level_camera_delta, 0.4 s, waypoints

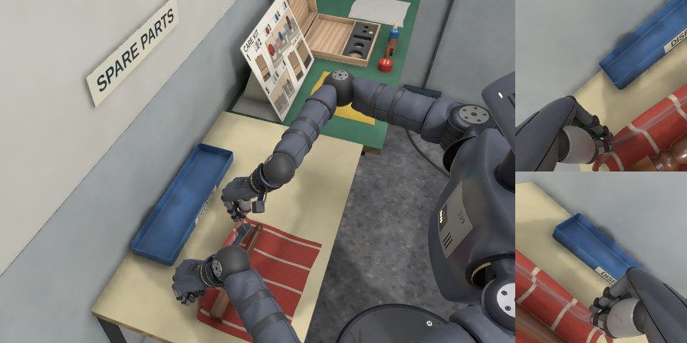R -50 943 727, 2 100 0, -95 2 30, 0, tips 15 39 125, 23 49 125, 4 48 126, -13 47 122, -28 48 110. L -134 944 516, 2 100 -1, 92 -2 -40, 0, tips 16 -40 126, 24 -51 126, 4 -49 126, -12 -47 122, -28 -48 109. Base. Camera 1015, 0 73 69, 100 0 0

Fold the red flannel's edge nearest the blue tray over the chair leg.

R517501493500500500501t502517494i498491496m501495497r500501500l500500500 L513500495t501481493i497511496m500505497r500499500l500499500 B500500500
